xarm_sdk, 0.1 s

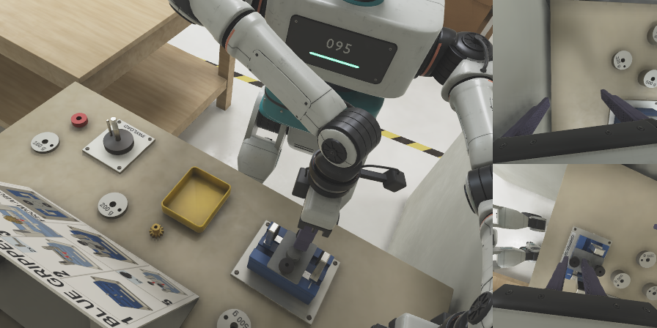R 453 55 96, 0 1 -100, 100 3 0, 33. L 626 241 99, 0 0 -100, 0 -100 0, 128. Camera 811 6 702, -60 -13 -79, -34 93 10
right.set_servo_cartesian([453.3, 54.5, 95.9, 179.8, -0.4, 91.9])
right.set_gripper_position(217)
left.set_servo_cartesian([625.6, 241.2, 98.9, 180.0, 0.1, 0.0])
left.set_gripper_position(850)

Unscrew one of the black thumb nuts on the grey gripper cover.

right.set_servo_cartesian([453.2, 54.4, 95.8, 179.9, -0.5, 92.0])
right.set_gripper_position(0)
